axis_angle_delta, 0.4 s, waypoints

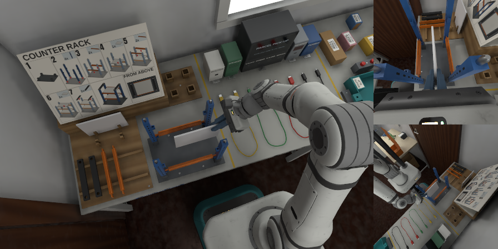R 447 54 1008, 4 65 -76, 100 -6 0, 5. Camera 206 235 1894, 30 -10 -95, -35 -94 -1

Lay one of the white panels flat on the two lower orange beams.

position: -0.8 -1.4 -5.8; rotation: -0.94 0.19 -0.27 0.1; gripper: 0.0
